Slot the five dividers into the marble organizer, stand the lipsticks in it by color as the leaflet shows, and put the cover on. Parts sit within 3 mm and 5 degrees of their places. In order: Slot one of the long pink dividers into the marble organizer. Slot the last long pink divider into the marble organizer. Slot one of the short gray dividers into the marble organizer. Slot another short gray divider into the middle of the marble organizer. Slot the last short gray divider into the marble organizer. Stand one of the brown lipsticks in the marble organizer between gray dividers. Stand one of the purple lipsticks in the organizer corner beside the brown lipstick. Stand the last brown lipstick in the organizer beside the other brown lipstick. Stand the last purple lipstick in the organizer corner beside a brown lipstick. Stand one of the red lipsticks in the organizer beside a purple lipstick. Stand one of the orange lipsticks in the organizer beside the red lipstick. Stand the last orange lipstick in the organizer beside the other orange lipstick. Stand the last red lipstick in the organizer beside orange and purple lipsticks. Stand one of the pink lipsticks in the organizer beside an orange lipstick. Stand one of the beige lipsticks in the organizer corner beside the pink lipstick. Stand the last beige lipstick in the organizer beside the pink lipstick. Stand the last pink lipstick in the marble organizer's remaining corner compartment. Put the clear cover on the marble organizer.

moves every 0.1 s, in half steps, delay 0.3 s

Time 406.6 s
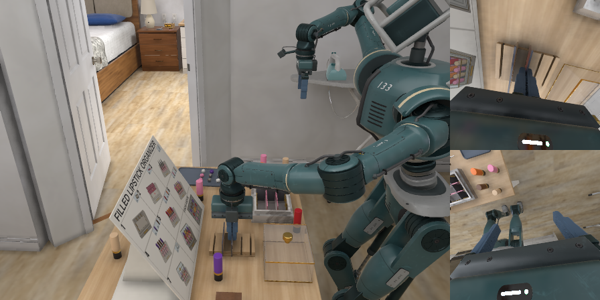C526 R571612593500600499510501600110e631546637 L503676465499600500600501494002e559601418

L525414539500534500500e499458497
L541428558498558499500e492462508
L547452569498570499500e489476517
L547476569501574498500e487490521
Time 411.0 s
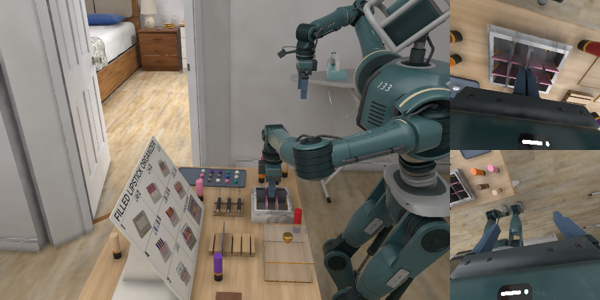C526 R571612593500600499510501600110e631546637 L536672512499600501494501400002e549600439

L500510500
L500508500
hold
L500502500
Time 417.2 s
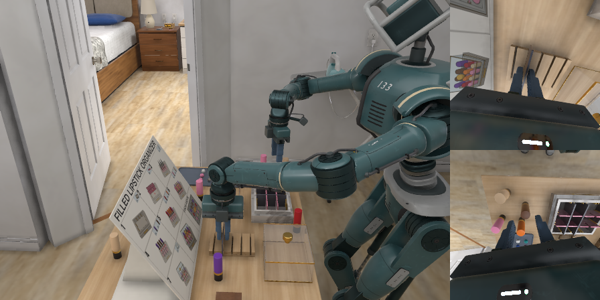C526 R545659550500600500520500402042e576614618 L496676465499600500600501494007e556602422

hold
R503512499 L500482500
R505528498 L501460503
R505542498 L506432507500502500500
R502548501500500500489 L515414515500508500500e500456489
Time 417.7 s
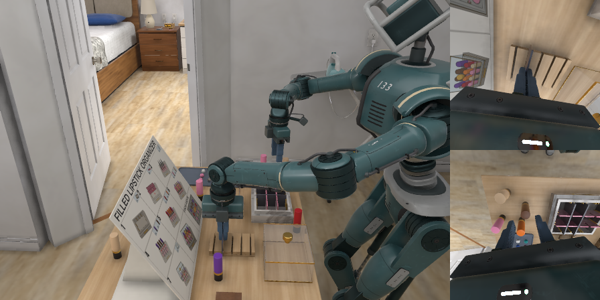C526 R545659550500600500520500402042e576614618 L496676465499600500600501494002e556602422

R500542500 L530414532500532500500
R500530500 L547428548499558497500
R500516500 L555454555499572497500
R498504499500500500482 L555474555501574498500
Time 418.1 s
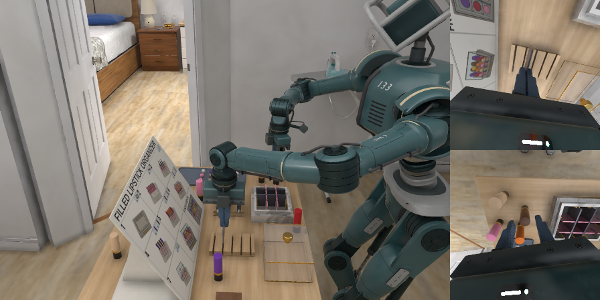C526 R546667550500600500520500402038e578618618 L498663467498600500600502491002e557595420

L555490555501574498500
L553496554500574500500
R500500500 L553498554500574500500
L553500554501574498500
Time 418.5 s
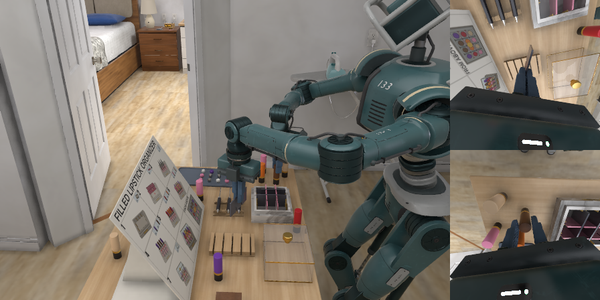C526 R546671550500600500520500402023e578619618 L509652478499600500584501445002e557590419

L557504556501574498500e486496523
L562512560501572498500e483498530
L562528560500560500500
L555544555500544500500
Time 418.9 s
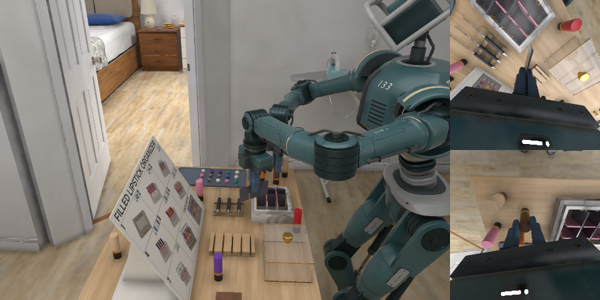C526 R546671550500600500520500402022e578619618 L521651489499600500541501409002e555590422

L535548536500524500500
L514540514
L502524501
hold
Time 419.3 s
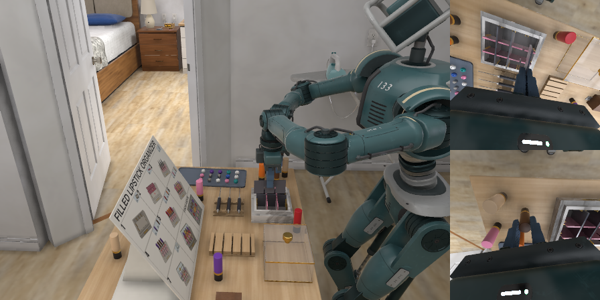C526 R546671550500600500520500402022e578620618 L534657502499600500497500400002e552592429

hold
hold
hold
hold
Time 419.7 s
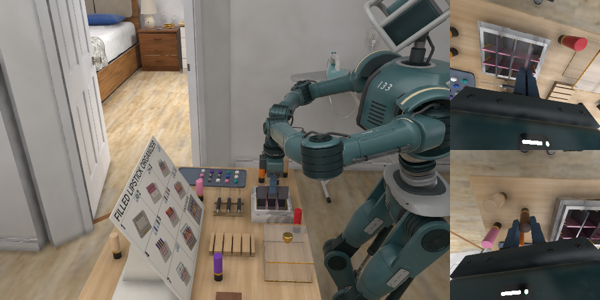C526 R546671550500600500520500402022e578620618 L535663504499600500494500400002e551595431

hold
L499502502501500498500
L499504502
L499506502500500496500
L497508501500500496500
L498508499500500496500
L500508500500500496500
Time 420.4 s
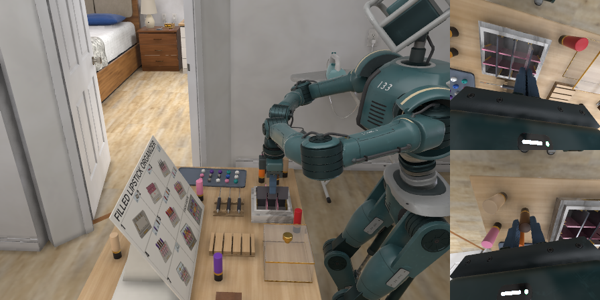C526 R546671550500600500520500402022e578620618 L535663504500600500494500400002e551595431

L500510500500500496500
L500510500500500496500
L500510500
L500510500
